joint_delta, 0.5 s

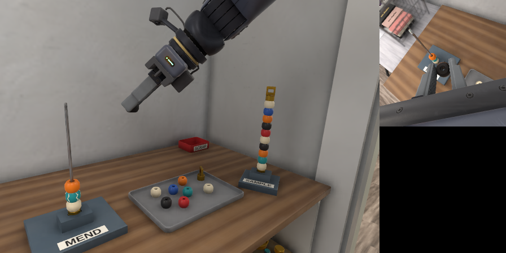R joints 3 17 98 52 48 94, 528 106 246, 44 56 -70, 79 -62 0, 24. Torso joints 441. Base. Camera 104 268 314, 80 -55 -24, -56 -83 4

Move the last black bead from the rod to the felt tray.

R624571582611474276492 B500500500
